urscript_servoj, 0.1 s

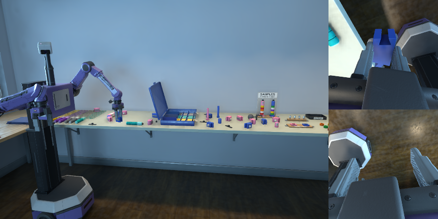R joints 103 102 96 117 43 139 142, 349 -482 250, 0 0 -100, 0 -100 0, 94. L joints 142 -7 -2 102 22 -47 -22, 509 228 121, 0 1 -100, -50 -87 -1, 34. Torso joints 688. Base. Camera 1327 -1580 641, -21 95 -23, 98 21 -3
servoj([1.8041, 1.7884, 1.6800, 2.0364, 0.7497, 2.4288, 2.4740]) # right
rq_move(0) # right
servoj([2.4824, -0.1212, -0.0305, 1.7782, 0.3837, -0.8256, -0.3853]) # left
rq_move(162) # left
set_torso([0.688])
set_base([0.000, 0.000, 0.0000])

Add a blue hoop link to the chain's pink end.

servoj([1.8033, 1.7842, 1.6785, 2.0330, 0.7496, 2.4278, 2.4753]) # right
servoj([2.4782, -0.1209, -0.0311, 1.7727, 0.3841, -0.8289, -0.3840]) # left
rq_move(188) # left
set_base([-0.008, 0.000, -0.0005])
